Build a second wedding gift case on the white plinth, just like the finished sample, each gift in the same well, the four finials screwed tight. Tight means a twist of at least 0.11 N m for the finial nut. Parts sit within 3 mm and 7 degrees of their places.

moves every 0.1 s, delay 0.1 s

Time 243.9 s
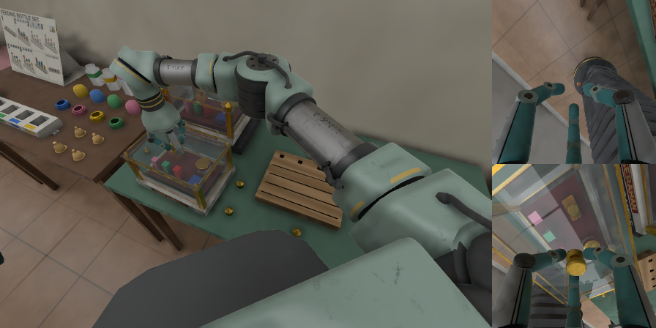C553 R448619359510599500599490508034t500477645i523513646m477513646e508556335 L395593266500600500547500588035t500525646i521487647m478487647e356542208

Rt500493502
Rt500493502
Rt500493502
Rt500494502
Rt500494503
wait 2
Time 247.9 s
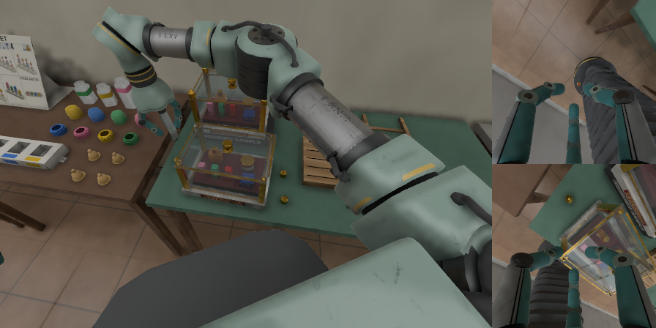C552 R446601361510599500599490507040t500472647i524514646m476514647e508543336 L392591269500600500548500588035t500525646i521487647m478487647e356540210

B517563468
B517561468
B516559470
B516557471
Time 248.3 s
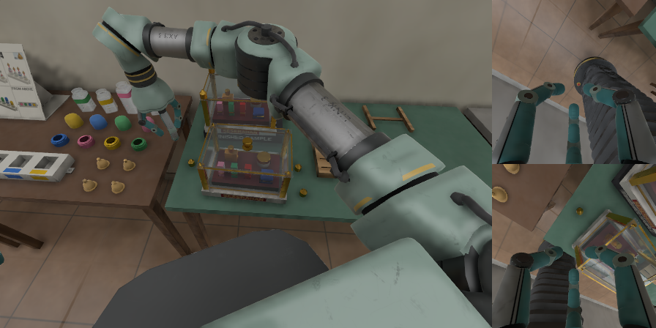C552 R449602360510599500599490508040t500472647i524514646m476514647e511544337 L396592268500600500547500588035t500525646i521487647m478487647e361541209

B515555472
B513551474
B512547476
B511543478
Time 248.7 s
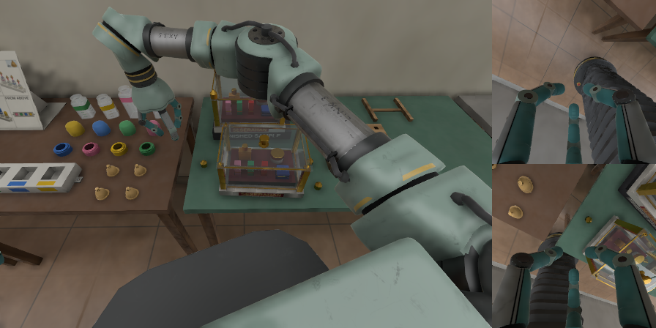C552 R445600359510599500599490508040t500472647i524514646m476514647e507541335 L392590267501600500547500588035t500525646i521487647m478487647e357538208

B510538481
B508533484
B507527486
R502499499 B506522488
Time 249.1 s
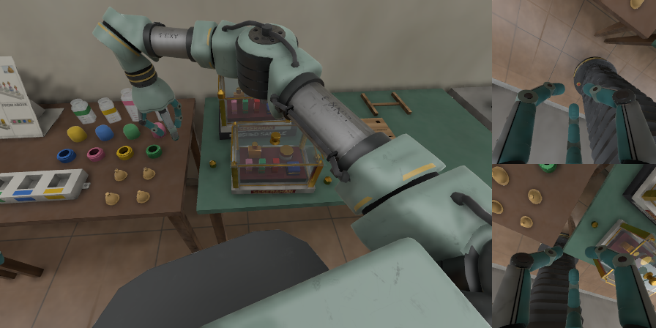C550 R451598366510599500599490508040t500472647i524514646m476514647e512540342 L398588274500600500547500588035t500525646i521487647m478487647e361537215

B504516492
B502510495
hold
hold
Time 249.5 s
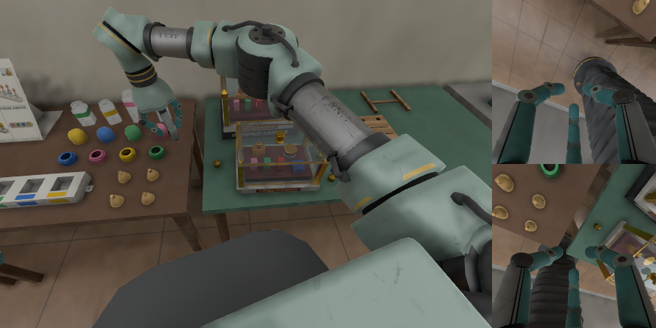C552 R448600358510599500599490508040t500472647i524514646m476514647e509542334 L395591265500600500547500588035t500525646i521487647m478487647e357539207

hold
hold
hold
R504504501500499500500t500496500i504502500m496502500
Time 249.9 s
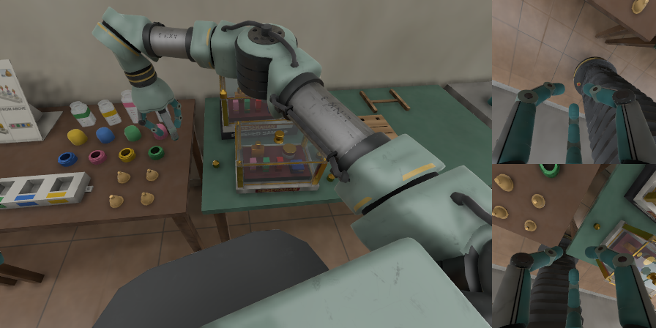C552 R447600358510599500599490508040t500472647i524514646m476514647e507542334 L395590265500600500547500589035t500525646i521487647m478487647e356539207

R509510503500498501500t500495500m496503500
R517522508500496502500i504502500
R524534512499494503500
R531547517499491504500
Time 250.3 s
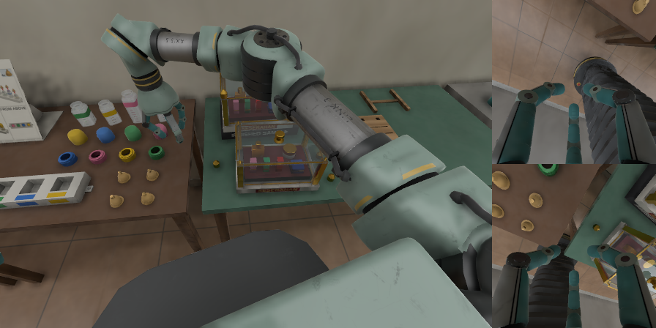C552 R450604359509600501599491511049t500467647i528516646m472516647e510544335 L395591265500600500546500589035t500525646i521487647m478487647e357539207

R536557519499489504500
R540563521499487504500
R541564521499487505500
R539560520499488505500
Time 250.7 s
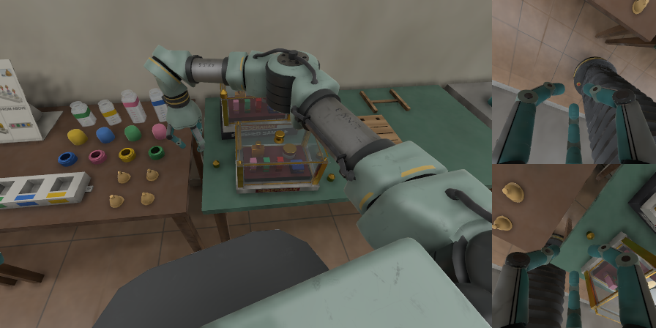C552 R460622365505600500597495522050t500467647i528517647m472517647e521554339 L395591265500600500546500589035t500525646i521487647m478487647e356539207

R535553517500490504500
R527541513500492503500
R519528509
R511516505500497501500
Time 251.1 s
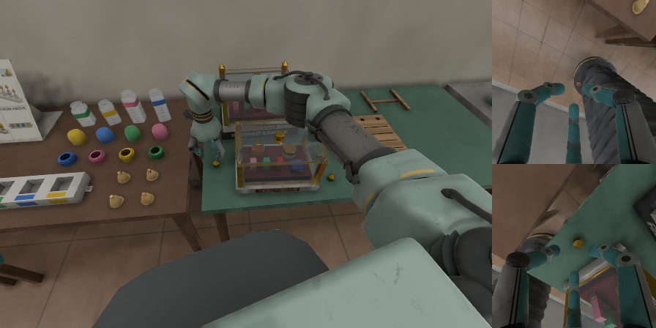C552 R470638371501600500594499533050t500467647i528517647m472517647e531565341 L395590265500600500546500589035t500525646i521487647m478487647e356539207

hold
hold
hold
hold
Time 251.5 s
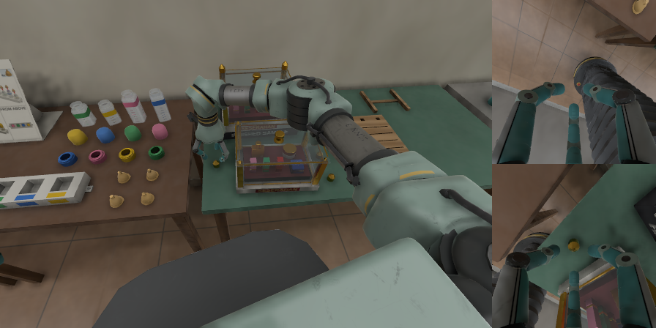C552 R472641372501600500594499535050t500467647i528517647m472517647e533568341 L395591265500600500546500589035t500525646i521487647m478487647e356539207

hold
hold
R500499499
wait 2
R500506499
R500514499501500501500
R500526498e497521495
R500532499
